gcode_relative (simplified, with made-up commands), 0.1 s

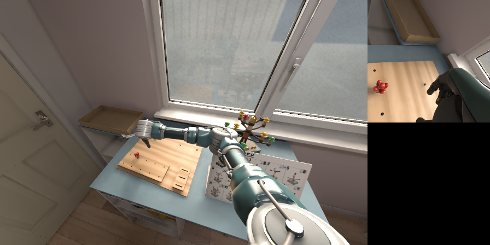R 643 -102 1067, 1 -5 -100, 99 -14 2, 29, tips 15 16 124, 15 77 125, 6 43 74, -10 40 66, -22 39 60. Base. Head -30 40. Camera 129 -46 1618, 66 -38 -64, -50 -87 0

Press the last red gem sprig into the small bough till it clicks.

G91 G1 X8.4 Y19.5 Z-12.0 A0.0 B-0.1 C2.4 S28.8
